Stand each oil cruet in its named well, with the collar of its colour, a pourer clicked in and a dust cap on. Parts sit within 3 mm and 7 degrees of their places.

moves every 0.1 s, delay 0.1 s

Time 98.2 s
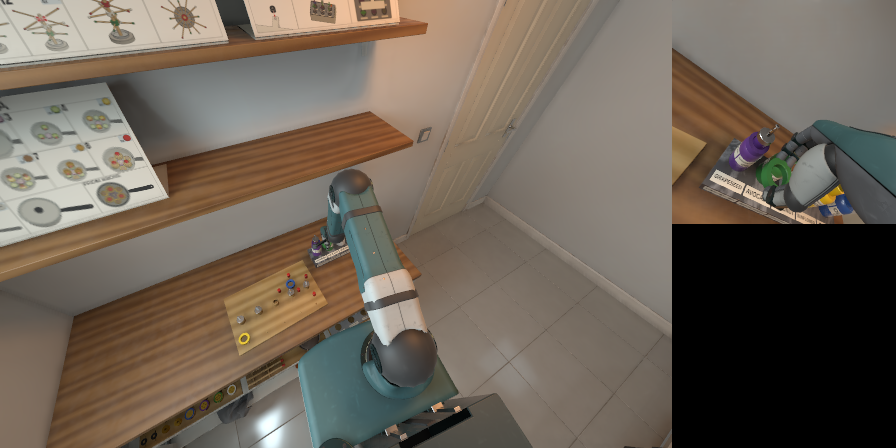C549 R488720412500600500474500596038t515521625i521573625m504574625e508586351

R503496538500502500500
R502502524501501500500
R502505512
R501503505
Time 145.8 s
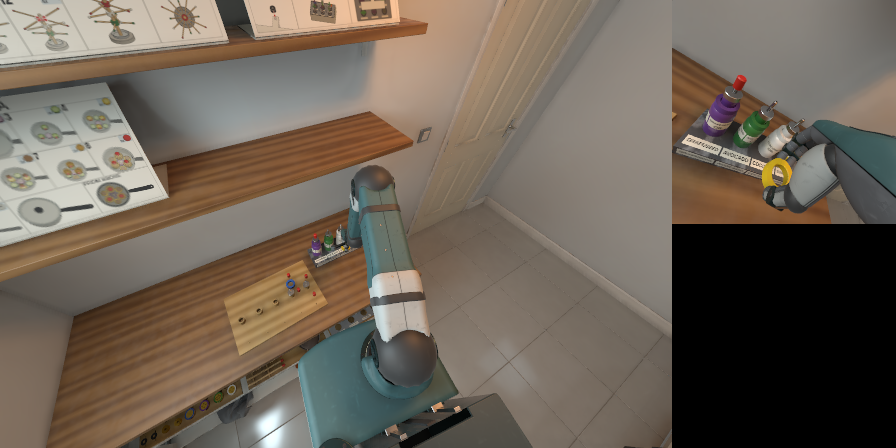C549 R512722409500600500490500599038t515521624i521573625m504574625e521585353

R516491553500503500500
R514492552500503500500
R512493551501503500500
R511496547501502500500
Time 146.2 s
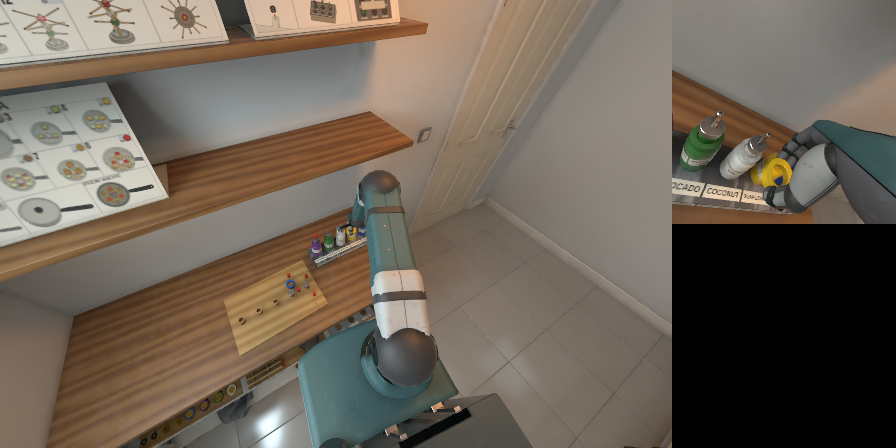C549 R519718431500600500495500600038t515521624i521573625m504574625e526590355

R507501533
R504505518
R502505507t501510498i500494499
R501502503t500507499i500496500m500496499
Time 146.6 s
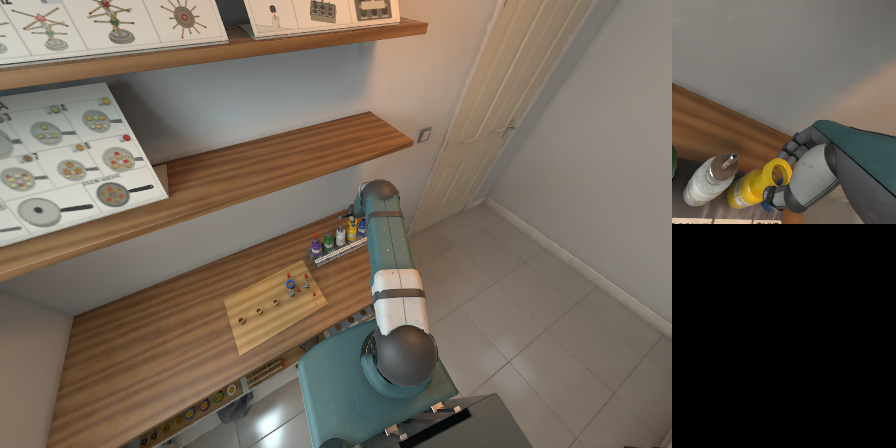C549 R521719444500600500496500600038t515521624i521573625m504574625e528599358

R501501501
Rt500508499
hold
hold
hold
